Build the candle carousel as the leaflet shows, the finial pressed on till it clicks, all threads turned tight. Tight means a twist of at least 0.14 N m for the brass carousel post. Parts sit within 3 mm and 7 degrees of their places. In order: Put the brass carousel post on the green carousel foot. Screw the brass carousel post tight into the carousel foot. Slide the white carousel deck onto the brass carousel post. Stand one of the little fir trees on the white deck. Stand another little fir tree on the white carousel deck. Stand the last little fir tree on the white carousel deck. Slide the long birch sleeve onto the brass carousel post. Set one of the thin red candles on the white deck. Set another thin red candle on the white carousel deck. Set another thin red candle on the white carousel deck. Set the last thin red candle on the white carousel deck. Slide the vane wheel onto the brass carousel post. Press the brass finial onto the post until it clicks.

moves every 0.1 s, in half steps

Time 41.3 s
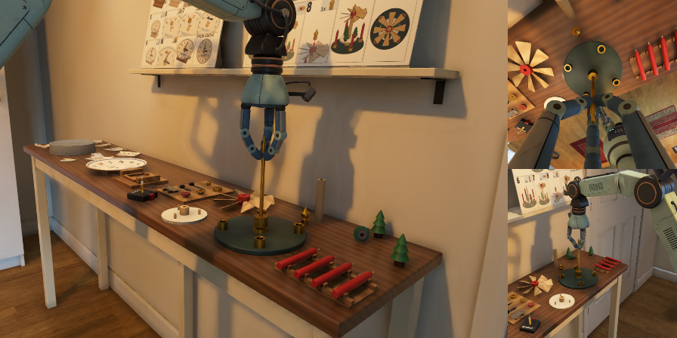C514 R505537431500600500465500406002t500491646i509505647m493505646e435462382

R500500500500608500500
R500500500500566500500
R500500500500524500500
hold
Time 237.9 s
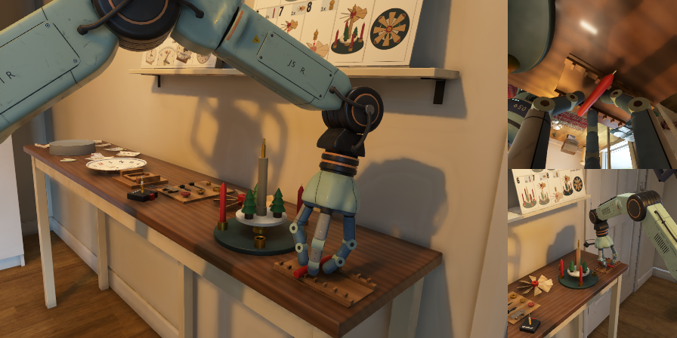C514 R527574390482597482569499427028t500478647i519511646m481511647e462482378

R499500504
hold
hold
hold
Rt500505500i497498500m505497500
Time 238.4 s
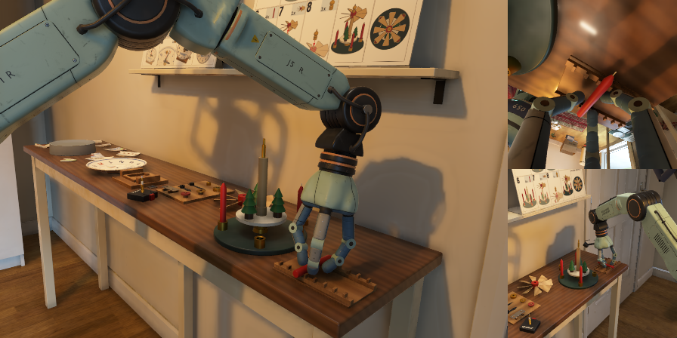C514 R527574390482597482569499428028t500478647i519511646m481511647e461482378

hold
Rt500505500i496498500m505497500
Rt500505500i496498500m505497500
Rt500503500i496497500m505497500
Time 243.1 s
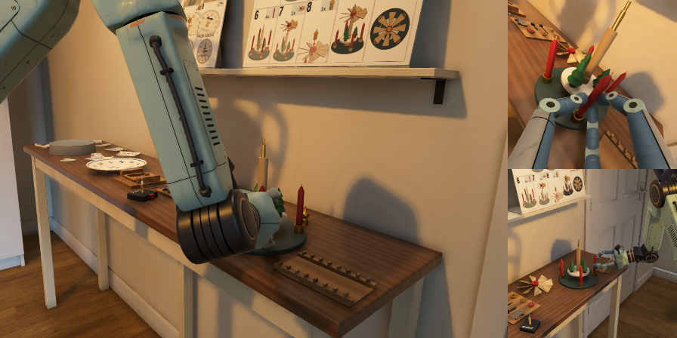C514 R505562410523527594597502476014t500484647i513508645m489507646e453468361

R500512500
R500512500
R498512499
R498510499
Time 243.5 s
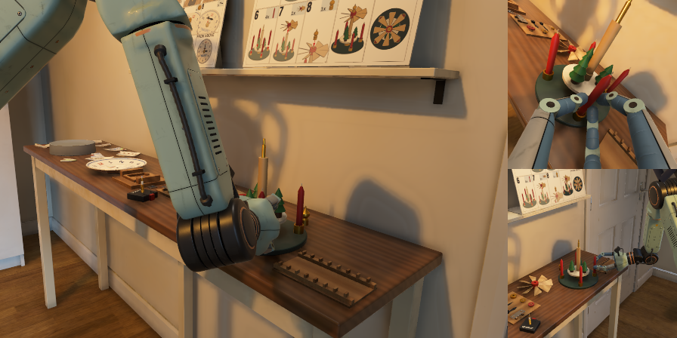C514 R505565410523527594597502476014t500484647i513508645m489507646e455469361

R500510500
R500512500
R500510500
hold
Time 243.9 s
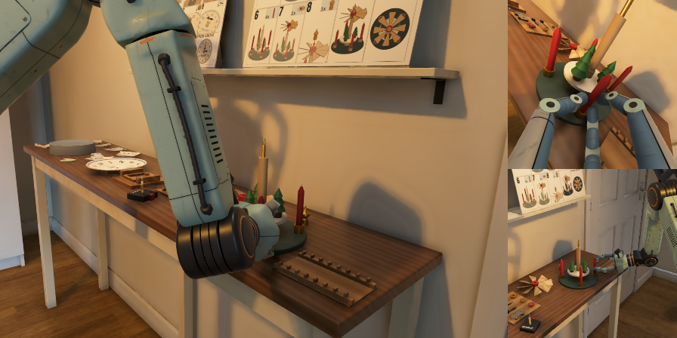C514 R505567410523527594597502476014t500484647i514508646m489507646e457471361

R500500500
hold
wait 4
Rt500504498i499498499m500497499
R500500500t500501500i500499500m500499500
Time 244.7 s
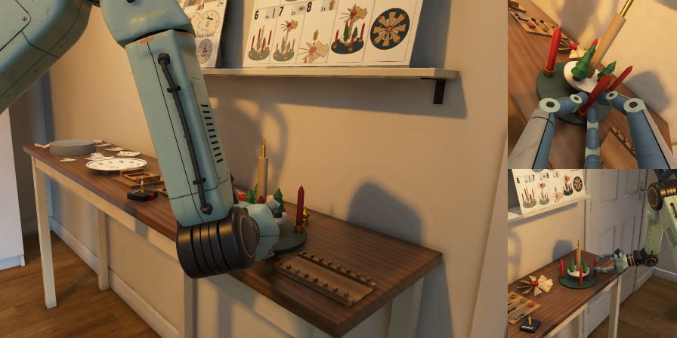C514 R505566410523527594597502476014t500483647i514508646m489507646e457471361

Rt500499500i501501500m499501500
Rt500497500i504502500m497502500
Rt500495499i505502500m495503500
Ri504502500
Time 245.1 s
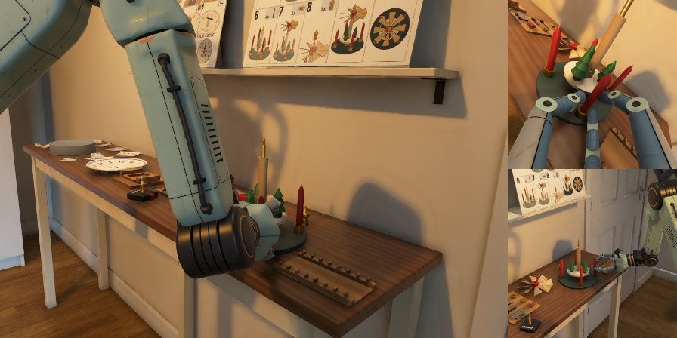C514 R505566410523527594597502476022t500479647i517510646m486509646e457471361

Ri501501501m495502501
Ri501501501
hold
Rm498501500
hold
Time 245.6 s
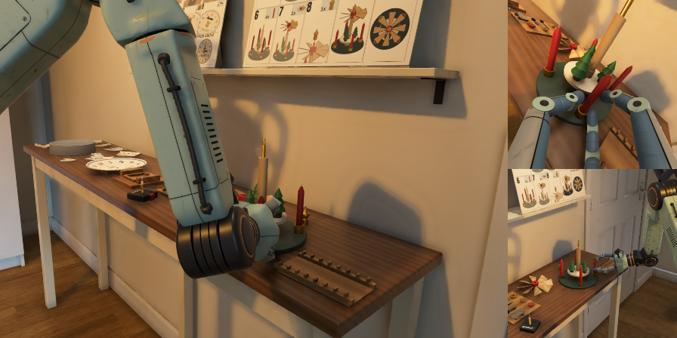C514 R505566410523527594597502476028t500477646i519511647m482511646e457471361

Rt500501500
hold
R499498496t500494500i506503500m494503500
R495494482
R487490470496498501500
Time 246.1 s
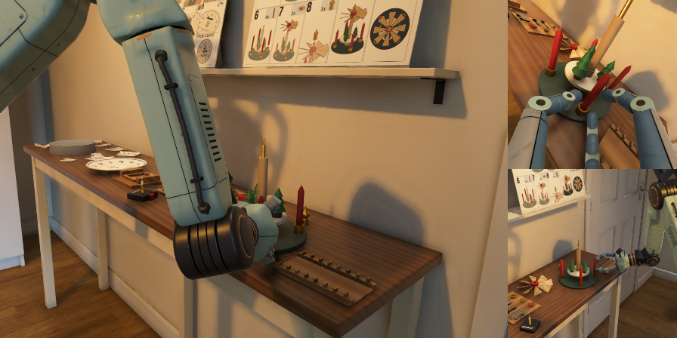C514 R504566407523528593597502476038t500473646i523513647m477513646e456470360

R475490473491494503500
R464492488484486503500
R449494509473480504500
R436496528465474505500
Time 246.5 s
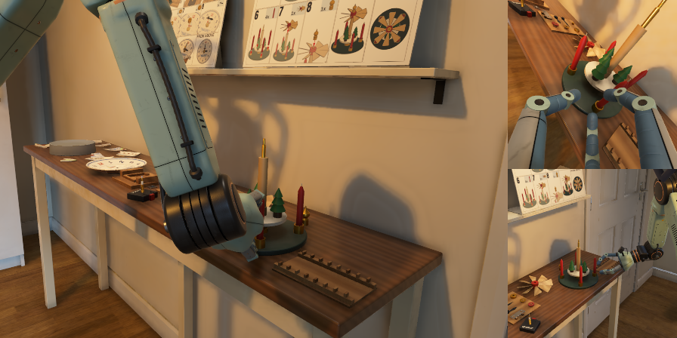C514 R494565406511543590599502487040t500472646i524514647m476514646e448464360

R427498544460470506500
R425500556458466505500
R424500566456464505500
R430500574460466502500
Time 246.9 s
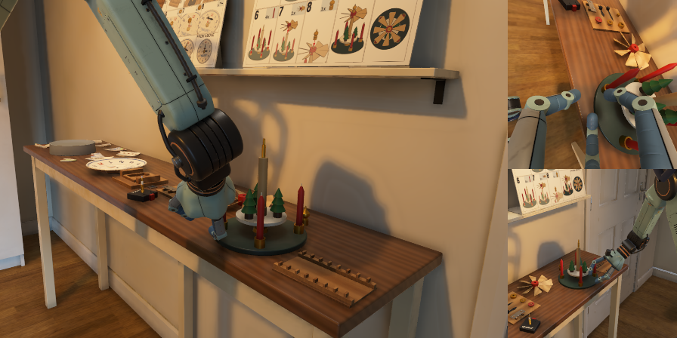C514 R477566418489569572599504511040t500472646i524514647m476514646e432455367

R437502585462470500500
R444504595463470496500
R456500601465472493500
R471496602466474487500
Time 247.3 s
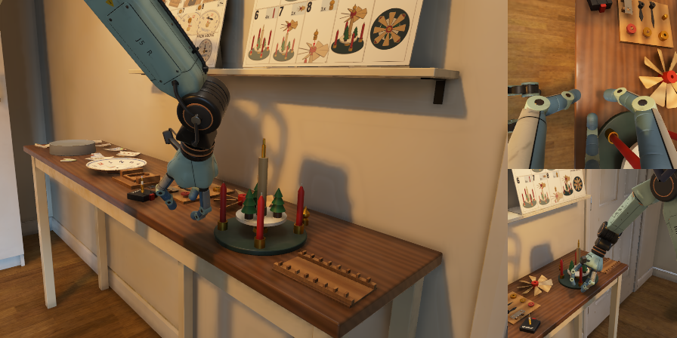C514 R466566438480586546595506531040t500472646i524514647m476514646e425454373

R492488603469472479500
R516484598473472474500
R539484593477472474500
R556488586480474472500
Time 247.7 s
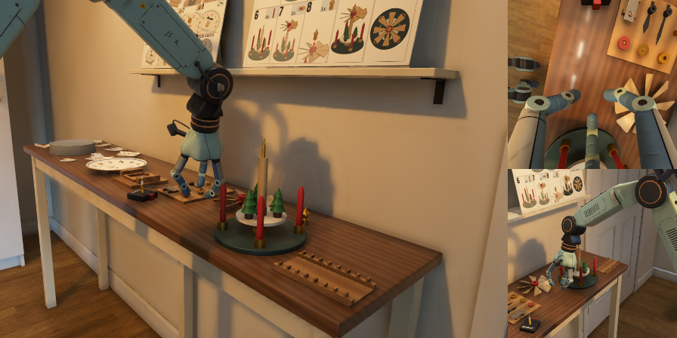C514 R472563459490597524586497551040t500472646i524514647m476514646e428460385

R568492581480474470500
R570498575481478473500
R566508568485482476500
R557516552488488479500
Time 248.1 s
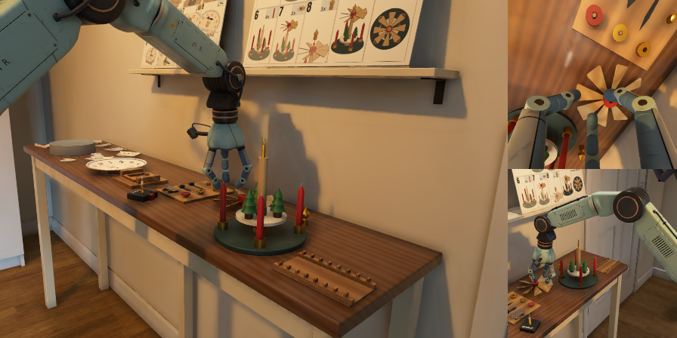C514 R487564474506599510576489564040t500472646i524514647m476514646e434473401

R538518533494494487500
R522518516
R511514506
R504508501
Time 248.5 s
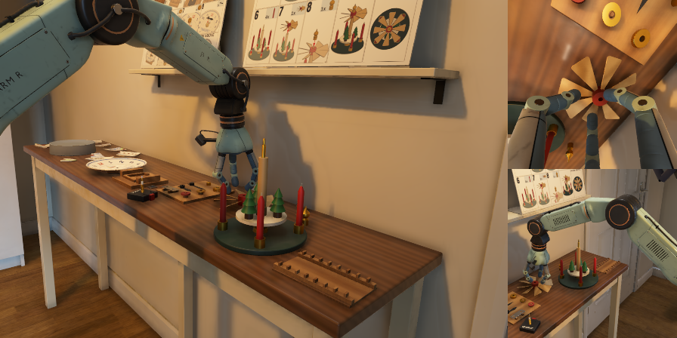C514 R491567478509599508574488566040t500472646i524514647m476514646e437480406

hold
R500500500
hold
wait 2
R505508504
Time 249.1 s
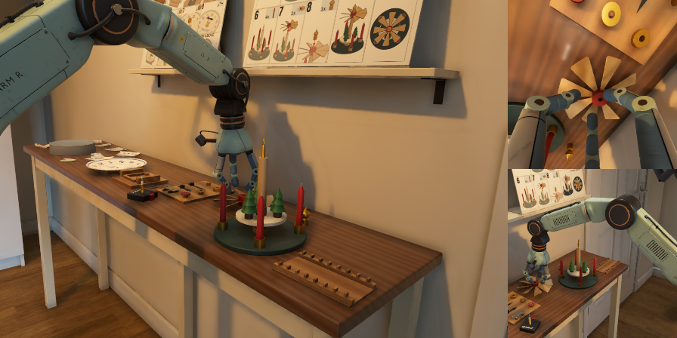C514 R491567478510599508574487566040t500472646i524514647m476514646e437480406

R510518508501500498500
R515524511
R517524512
R513522511
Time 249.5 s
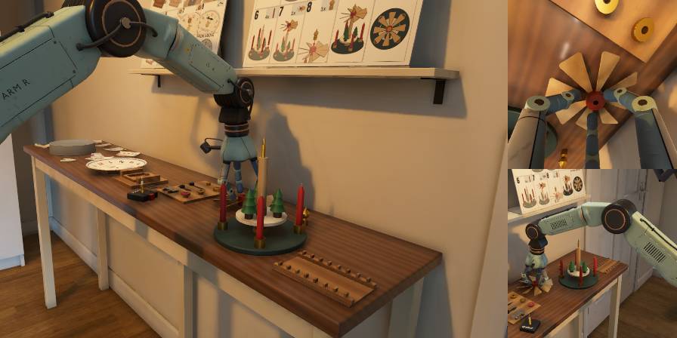C514 R495572481510599508574487566040t500472646i524514647m476514646e439484408

R508516507
R503508503
hold
Ri500501500
hold
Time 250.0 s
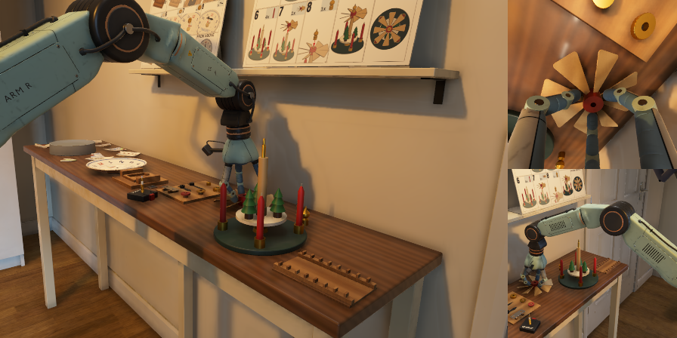C514 R495573481510599508574487566040t500472646i524513646m476514646e440486409

Rt500504500i496499500m504498500
hold
R502502501t500504500i496498500
Rt500504500i496498500m504498500
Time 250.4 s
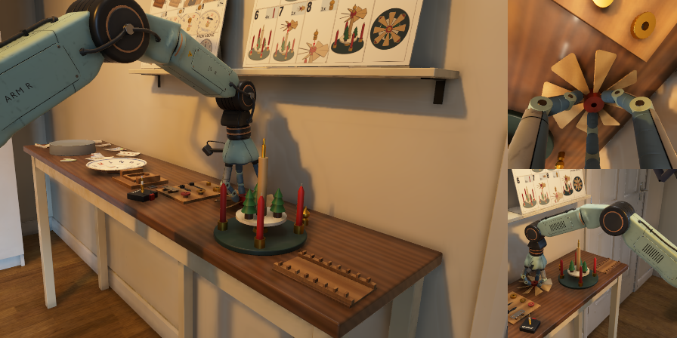C514 R496573481510599508574487566033t500476646i521512646m479513646e440486410

Rt500504500i496498500m499500500
Rt500504500i501500500m499500500
Rt500504500
Rt500504500
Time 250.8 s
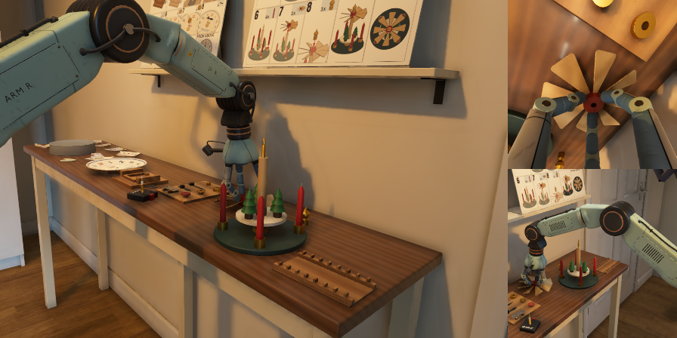C514 R496573481510599508574487566030t500481646i521512646m478513647e440486410

Rt500504500
Rt500504500
Rt500501499i497498499m504498499
Rt500503498i492496497m508495497
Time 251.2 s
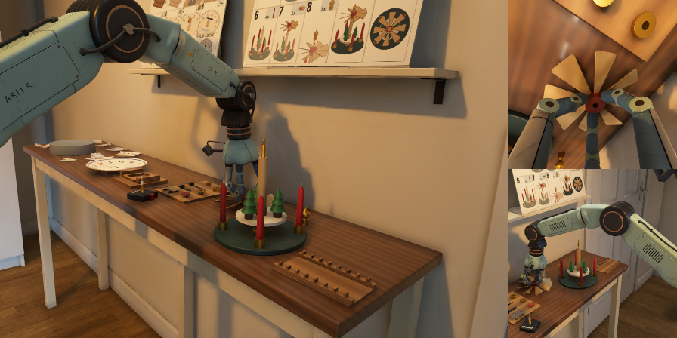C514 R496573481510599508574487566028t500483646i521511646m478512647e440486410

Rt500504497i490495496m510495496
Rt500504498
Ri492497497
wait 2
R494490494499500497500m509497497
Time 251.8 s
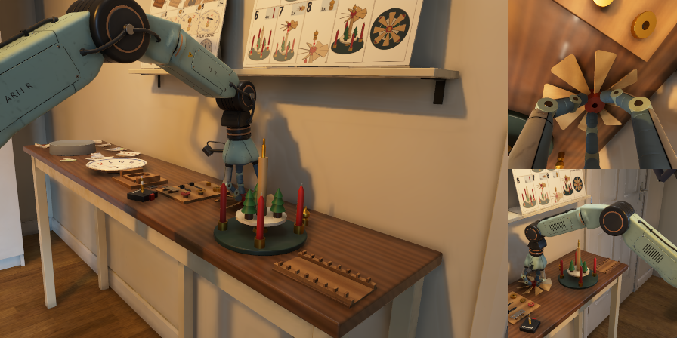C514 R496574481510599508574487566026t500484645i520511646m479511646e440486410

R488480486500500494500
R485476482499500483500
R487478481498500474500
R487470483500500473500
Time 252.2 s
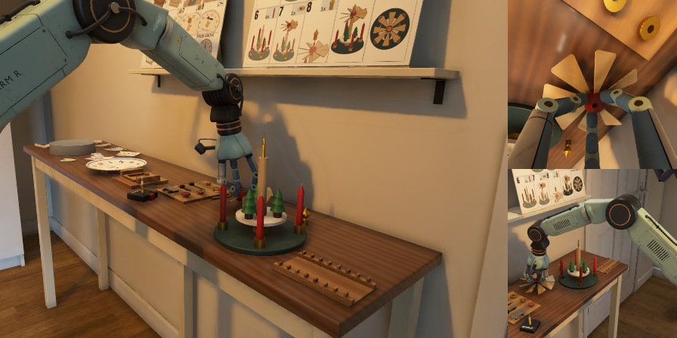C514 R493569478522597508572478566026t500484645i520511646m479512646e435478406

R487456483504498476500
R492434480503500484500
R499416477499504496500
R503406472498508506500
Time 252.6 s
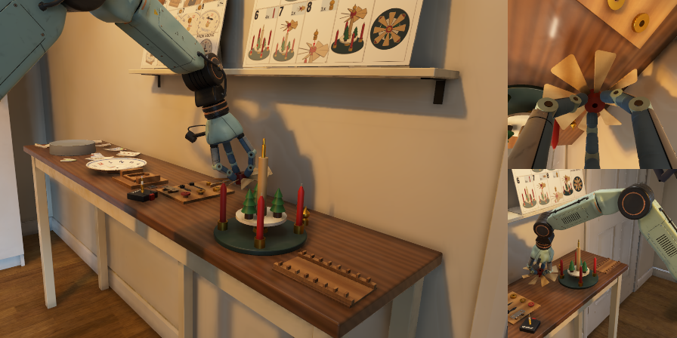C514 R492555473534594509569469565026t500484645i520511646m479512646e428468398

R506400468498508512500
R509400465500508519500
R512404462500508521500
R524414451500510519500i491498497
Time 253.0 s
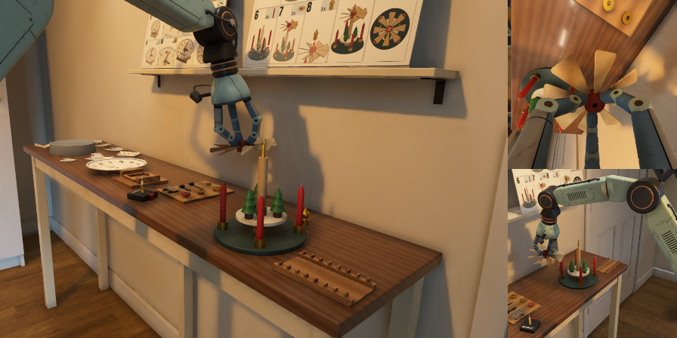C514 R493534465523597507577478560026t500484645i520511646m479512646e428463392

R537426438501512517500
R545442426500514513500
R544458417499516508500
R532468409500516506500
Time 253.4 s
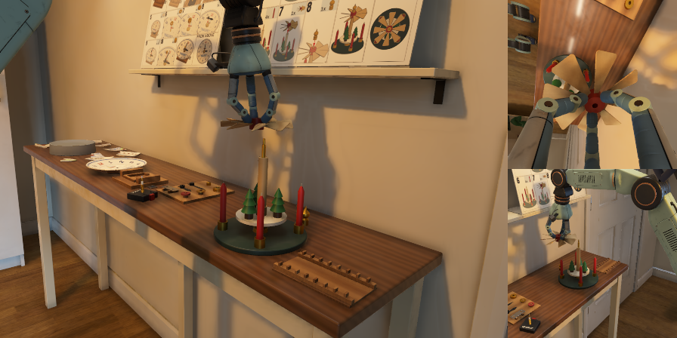C514 R501520450514599506584485552026t500484645i520511646m479512646e431462386

R519476409499514504500
R508488425499512502500
R502504444499510502500
R500516468
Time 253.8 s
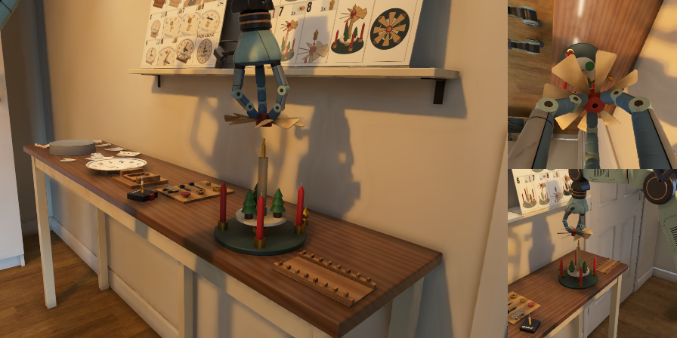C514 R504518433512599506589487543026t500484645i520511646m479512646e428457378

R500522487
R499516496t500503499m510497496
R500508500
R500504500
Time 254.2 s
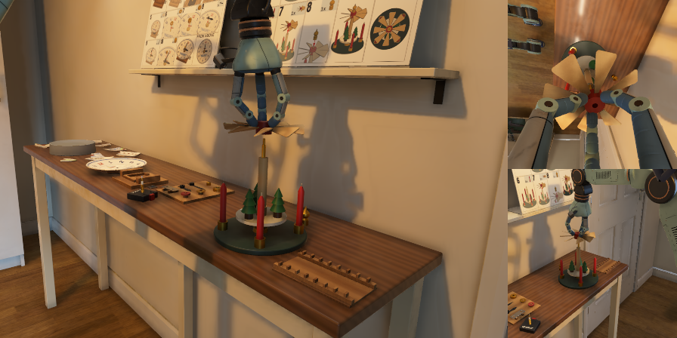C514 R504521431512599505589487543026t500484645i520511646m479512646e427456377

hold
hold
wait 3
R501502498
R501504496
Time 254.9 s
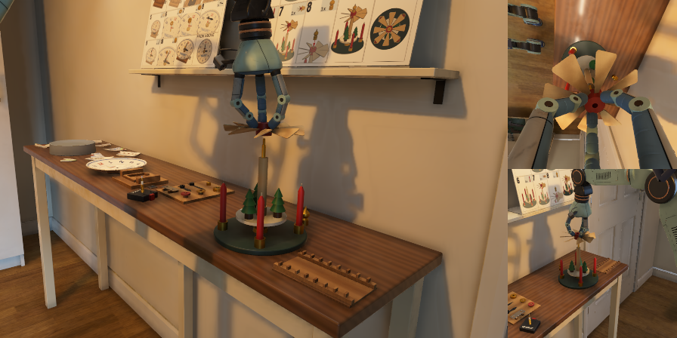C514 R504522431512599505589487543026t500484646i520511646m479512646e427456377

R501504496
R501502496
R501502496m510498496
R501504498
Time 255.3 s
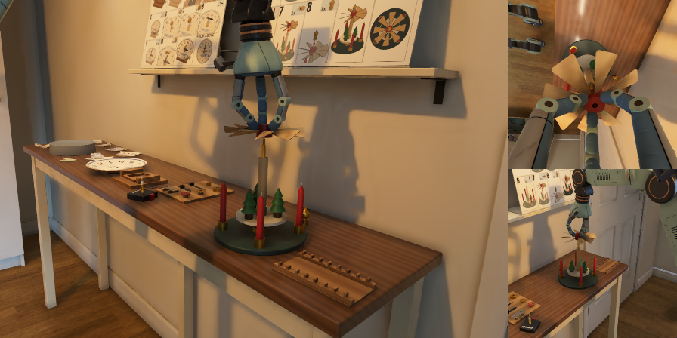C514 R504523430512599505589487543026t500484646i520511646m479512646e427456377

R501508498t500502499
R500510500
R500510500m509498497
R500510500
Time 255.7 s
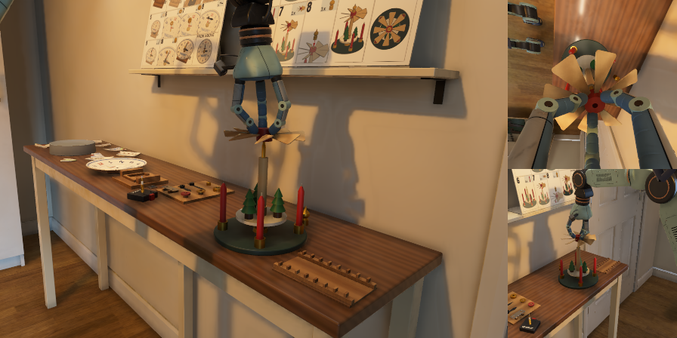C514 R504525430512599505589487543026t500483646i520511646m479512646e427456377

R500510500
R500510500i490498496
R500510500m510497496
R500510500
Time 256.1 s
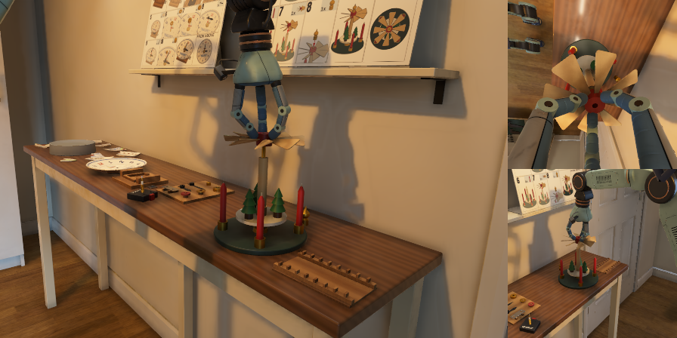C514 R504527430512599505589487543026t500483646i520511646m479512646e427456377

R500510500i491498497m510498497
R500510500
R500510500
R500510500m510497496
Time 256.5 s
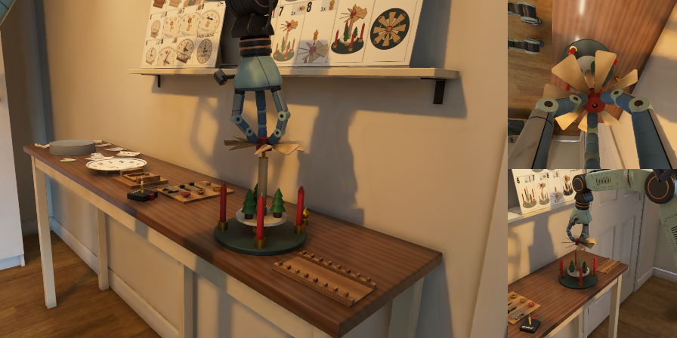C514 R504529430511599505589487543026t500483645i520511646m479512646e427456377

R500510500
R500510500
R500510500m509498497
R500510500
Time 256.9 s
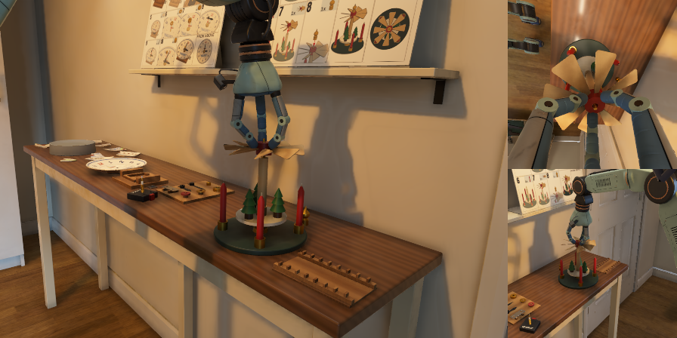C514 R504531430512599505589487543026t500483645i520511646m479512646e428456377

R500510500
R500508500i490498496
Rm510497496
hold
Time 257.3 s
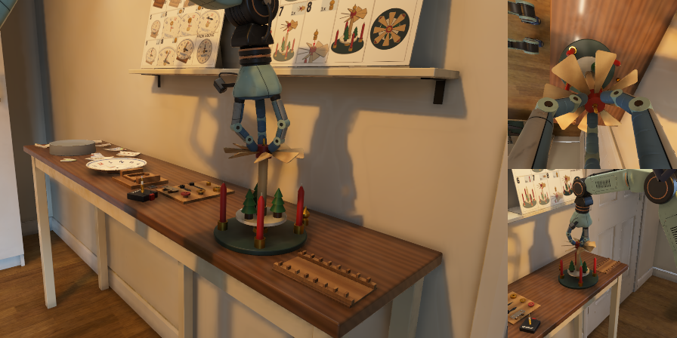C514 R504533430512599505589487543026t500483645i520511646m479512646e428457377

Ri491498497m509498497
hold
Rt500501500i495499499m505499499
Rt500499500i499500500m500499500
Rt500498500i502501500m498501500
Rt500496500i504502500m497502500
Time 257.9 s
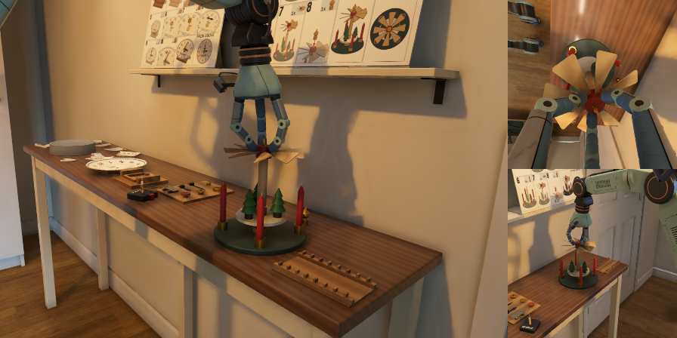C514 R504533430512599505589487543030t500482646i521512646m477512647e428457377

Rt500492501i505503500m496503500
Rt500492501i505503500m496503500
Rt500493500i504503500
Rt500495500i504503500
